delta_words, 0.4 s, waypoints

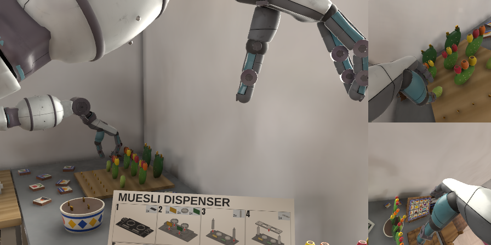R 153 68 550, 10 99 -3, 95 -10 -28, 119, tips 21 -14 152, 30 130 154, 6 130 155. L -339 528 1792, 0 100 2, -90 1 -43, 32, tips 22 -32 154, 34 -84 155, 9 -84 155. Camera 629, 0 21 98, 100 -1 0

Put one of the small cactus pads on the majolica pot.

R right 0t500500500i500500500m500500500 L down 10 near 1 cw 1 close 6t500494500i500505500m500504500
